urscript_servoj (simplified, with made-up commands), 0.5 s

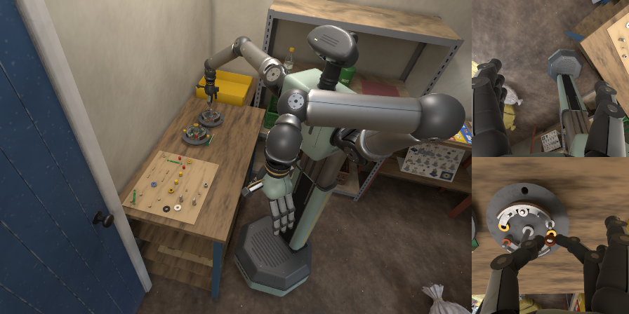R joints 45 100 -107 59 -35 32 -165, 102 -831 117, -2 -1 -100, -64 -77 2, 12, tips 0 -16 144, 23 81 144, 0 14 146, -23 78 145. L joints 155 32 -138 100 -78 49 -129, 493 265 546, 0 0 -100, 0 -100 0, 126, tips 0 76 145, 23 -74 147, 0 -74 147, -23 -74 147. Torso joints 882. Base. Camera 821 558 1135, -41 -59 -70, -86 51 8
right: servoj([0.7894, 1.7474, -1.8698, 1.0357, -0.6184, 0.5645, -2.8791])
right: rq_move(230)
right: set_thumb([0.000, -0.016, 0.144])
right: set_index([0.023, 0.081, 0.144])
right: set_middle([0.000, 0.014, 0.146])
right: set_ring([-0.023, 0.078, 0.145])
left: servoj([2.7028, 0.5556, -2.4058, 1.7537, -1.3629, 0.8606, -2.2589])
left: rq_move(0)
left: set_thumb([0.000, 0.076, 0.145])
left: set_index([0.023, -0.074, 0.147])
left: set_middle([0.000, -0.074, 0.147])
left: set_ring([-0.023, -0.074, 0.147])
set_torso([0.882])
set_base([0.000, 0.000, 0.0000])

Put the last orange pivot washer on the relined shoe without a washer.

right: servoj([0.7880, 1.6749, -1.9974, 0.9789, -0.4597, 0.6001, -2.7743])
right: rq_move(255)
right: set_thumb([0.000, -0.012, 0.143])
right: set_index([0.023, 0.080, 0.145])
right: set_middle([0.000, 0.006, 0.143])
left: servoj([2.7025, 0.5575, -2.4053, 1.7562, -1.3618, 0.8583, -2.2568])
set_torso([0.883])
set_base([0.000, 0.000, 0.0003])
